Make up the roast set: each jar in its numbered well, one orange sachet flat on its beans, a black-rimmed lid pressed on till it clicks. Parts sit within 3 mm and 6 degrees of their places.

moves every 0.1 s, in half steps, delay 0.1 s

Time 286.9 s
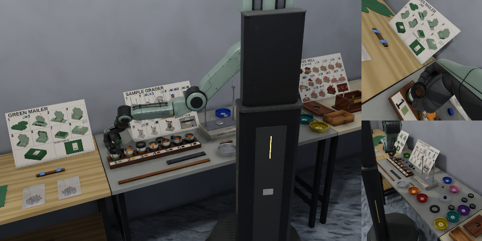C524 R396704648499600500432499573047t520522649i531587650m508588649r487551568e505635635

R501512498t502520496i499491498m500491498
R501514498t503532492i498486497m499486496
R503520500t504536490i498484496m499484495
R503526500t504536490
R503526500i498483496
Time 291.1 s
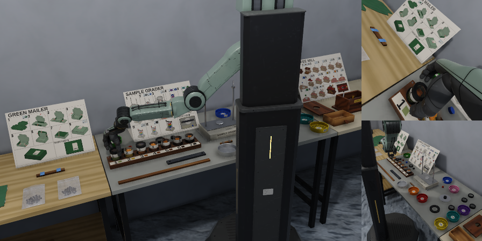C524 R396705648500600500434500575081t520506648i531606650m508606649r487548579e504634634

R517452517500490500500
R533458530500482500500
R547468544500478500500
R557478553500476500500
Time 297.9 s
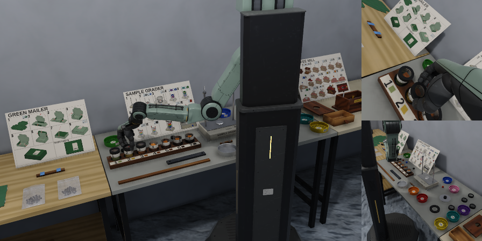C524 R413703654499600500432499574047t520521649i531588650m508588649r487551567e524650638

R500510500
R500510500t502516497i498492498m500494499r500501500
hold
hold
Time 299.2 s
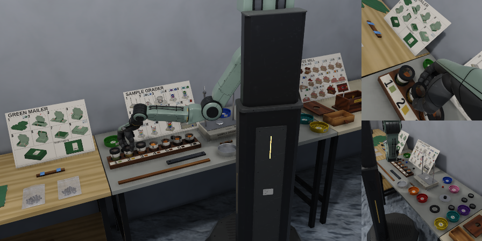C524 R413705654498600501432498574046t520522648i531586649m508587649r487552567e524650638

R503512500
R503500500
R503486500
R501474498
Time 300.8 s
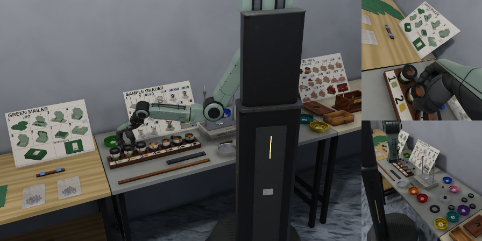C524 R413705654499600501419499559045t520522648i531586649m508587649r487552567e527652640

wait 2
Rt503527494i498487497m499487496
Rt501509499i499495499m500496499
Rt500499500i500501500m501500500
Rm501501500
Ri500501500m500501500
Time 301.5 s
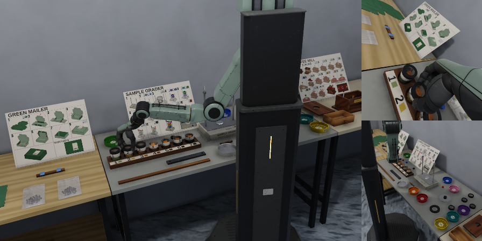C524 R413705654499600501419499559048t519520649i531587649m508588649r487552567e527652640

Rt500500499i500501500
Rt500498500i500503500m500503500
Rt500494500i500507500m500507500r500499504
Rt500492500i499510500m500511500r500498506
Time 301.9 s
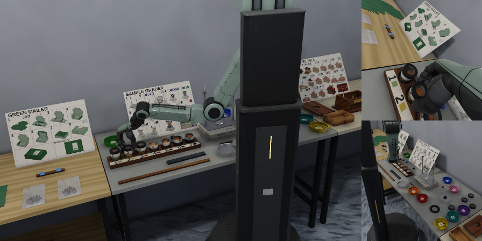C524 R413705654500600501419499559052t519519648i532590650m508590649r487552567e527652640

Rt500491500i499511500m500511500r500499506
Rt500491500i499510500m500510500r500499507
Rr500499506
Rr500499505
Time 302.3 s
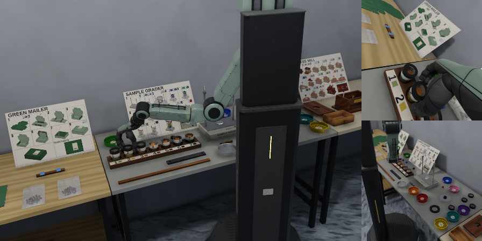C524 R413705654500600501419499559075t519509648i531603650m508604649r487550575e527652640

hold
hold
hold
R502496501
R503478505
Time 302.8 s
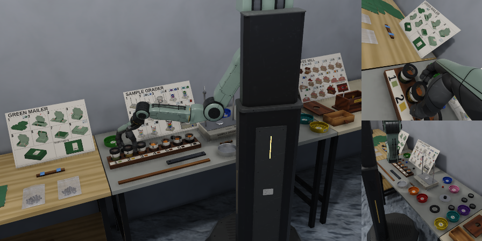C524 R413705654500600501419499559081t519506648i530605650m508606649r487549580e527652640

R509458510500502500500
R528448531498508499500
R547448552498510499500
R561450567498512499500
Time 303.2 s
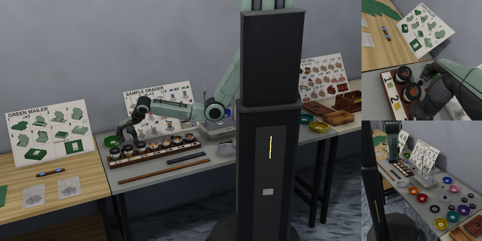C524 R416697658499600500421499561081t519506648i530605650m508607649r487549580e529653641

R569450576498512499500
R574452580500512497500
R575456578500512497500
R577460577500512497500
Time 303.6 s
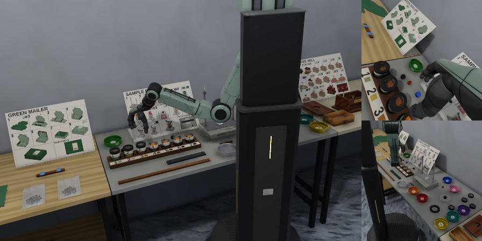C524 R431686674499600500426500568081t519506648i530605650m508607649r487549580e537657646

R578462578500512497500
R581464578501512498500
R584466578501512498500
R584470578501512496500
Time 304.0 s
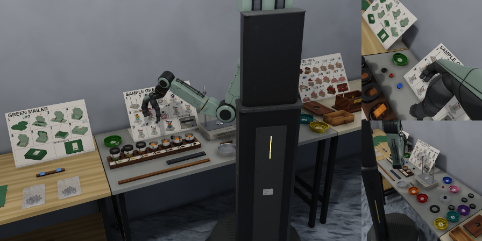C524 R451676693499600499434500575081t519506648i530605650m508607649r487549580e548660651

R585470576500512497500
R588476576500512497500
R591478575500512497500
R590482573500512497500
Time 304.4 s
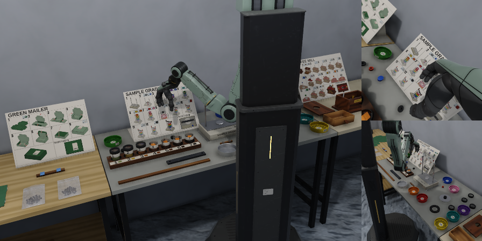C524 R467671708500600499440500580081t519506648i530605650m508607649r487549580e552661653

R590486573501512498500
R593488572501512498500
R595490571500512497500
R594494568500512497500
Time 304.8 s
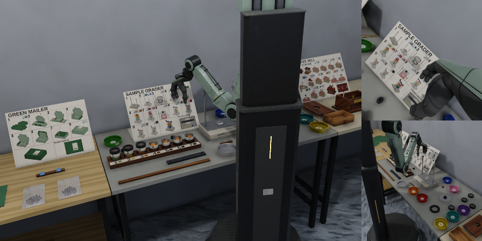C524 R488667724500600499447501585081t519506648i530605650m508607649r487549580e559662657

R596496567501512498500
R596498567501512498500
R596500567501512498500
R597504565501512498500
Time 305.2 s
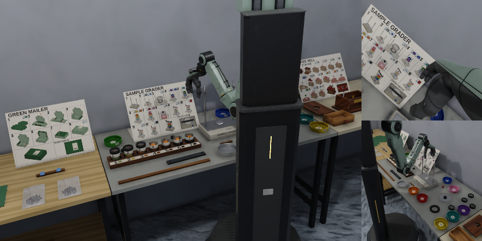C524 R509666739500600498455501589081t519506648i530605650m508607649r487549580e564663660

R597508565501512498500
R597510565501512498500
R597512562501514498500
R597514562501514498500
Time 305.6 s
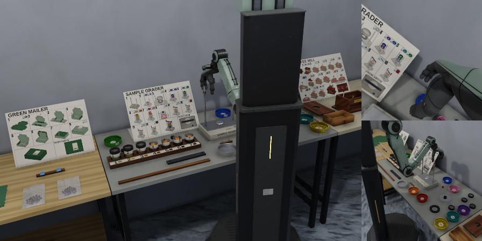C524 R531667753500600499463501593081t519506648i530605650m508607649r487549580e569662664

R597516562501514498500
R597520562501514498500
R598524561501514498500
R596528559501516498500
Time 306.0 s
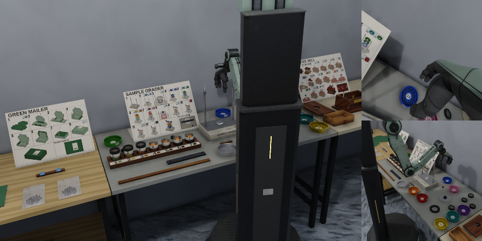C524 R552671767500600498473501596081t519506648i530605650m508607649r487549580e574661669

R593530560503516497500
R593534560504516498500
R593536560503516500500
R592540558501516498500
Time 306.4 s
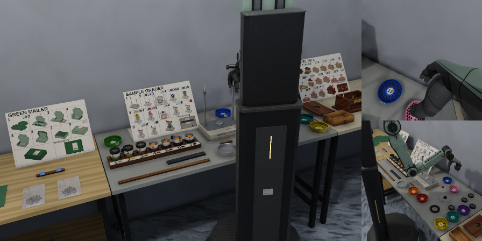C524 R574678781500600499484501599081t519506648i530605650m508607649r487549580e580659675

R590542557503518497500
R589544559504518498500
R588546557503518500500
R589548556501518498500
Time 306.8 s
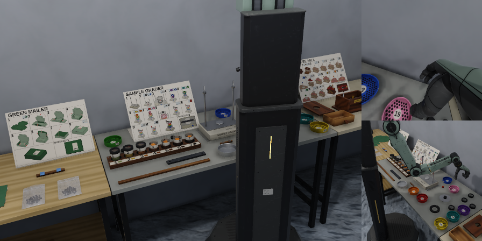C524 R595687793499600499497501600081t519506648i530605650m508607649r487549580e586656683

R587550555503518497500
R580548551504518498500
R571542546504516498500
R553532536504512498500
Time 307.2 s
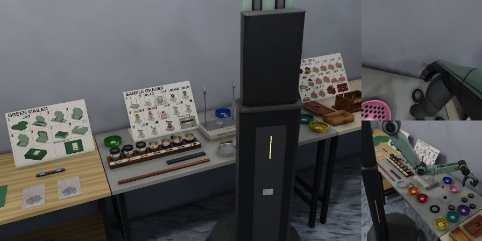C524 R614698805499600499511501599081t519506648i530605650m508607649r487549580e593649693

R535522524503508497500
R514510512
hold
hold
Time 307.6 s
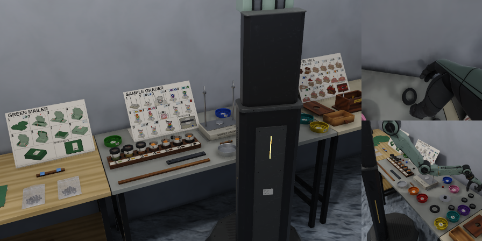C524 R623704811500600500517500599081t519506648i530605650m508607649r487549580e597645698

hold
hold
R500500500
R500512500t500506500i500495500m500496500
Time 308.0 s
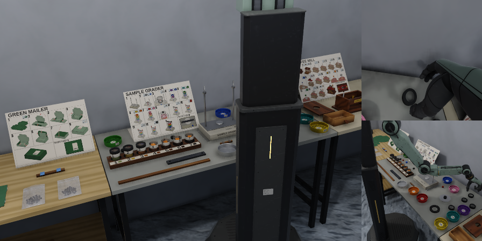C524 R623703811500600500517500599081t519506648i530605650m508607649r487549580e596645698

R498534499t500508500i500494500m500495500
R497550497i500494500m500495500
R497554497t500505500i500494500m500495500
R498548499t500505500i500495500m500495500
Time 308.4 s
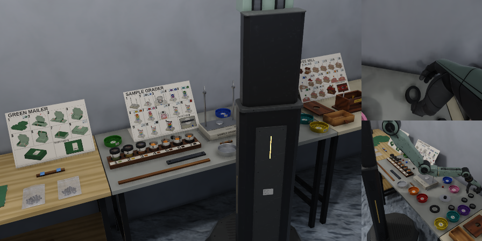C524 R623712810500600500517500599068t519513648i530599650m508601649r487549580e596645698

R500536500i500495500m500495500
R500522500t500504500i500495500m500495500
R501514498t500504500i500496500m500496500
R501508498t500504500i500495500m500495500
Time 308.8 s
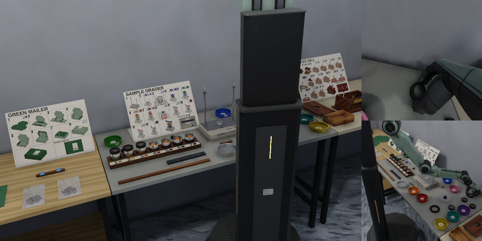C524 R622719810500600500517500599056t520518648i530592650m508595649r487549580e597644699

R500504500t500503500i500496500m500496500
Rt500504500i500496500m500496500
Rt500499500i500501500m500496500
Rm500496500
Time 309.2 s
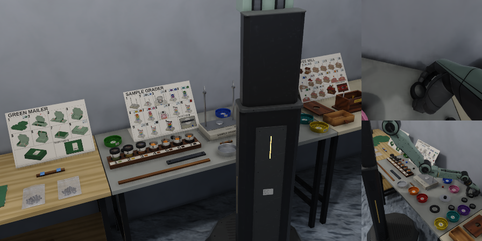C524 R623719810500600500517500599050t519520648i531589650m508590649r487549580e597644699

Rm500496500
Rt500506500i500497500m500499500
Rt501512499i500494499m500498499r500500497
Rt501518498i500492499m500495498r500500496
Rt501516498
R500502500t501516497i499492499m500493498r500500497
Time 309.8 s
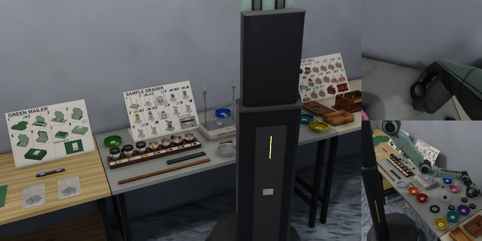C524 R623719810500600500517500599047t519521648i531588650m508588649r487549576e597644699

R498488499t501516498r500500497
R497464497r500500497
R486444491503498500500r500501497
R470436480r500501497
